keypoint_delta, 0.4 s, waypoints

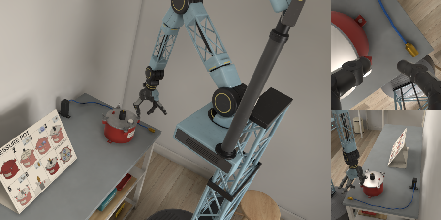R 153 1206 1623, -1 100 0, 94 1 33, 40, tips 0 -36 177, 30 123 159, 0 28 178, -30 124 157. Camera 1355, 13 58 80, 97 -23 0

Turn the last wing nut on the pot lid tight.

R487479502531501507477500489t500531489i500502498m500503500r500500500
